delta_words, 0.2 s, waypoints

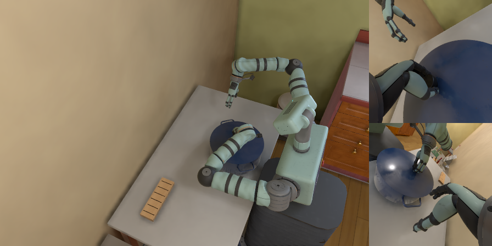R 215 1284 1252, 0 100 0, -51 0 -86, 77, tips 12 -5 104, 18 84 105, 3 84 105. L 230 1365 1042, 0 100 0, 29 0 -96, 18, tips 11 -24 103, 15 -56 104, 3 -54 104. Base. Camera 2345, -3 76 65, 100 4 0

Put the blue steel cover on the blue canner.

R right 0 tipaway 0 open 1t500500500i500499500m500500500 L right 0 tipaway 0 close 14t500490496i501507498m500504499 B500500500
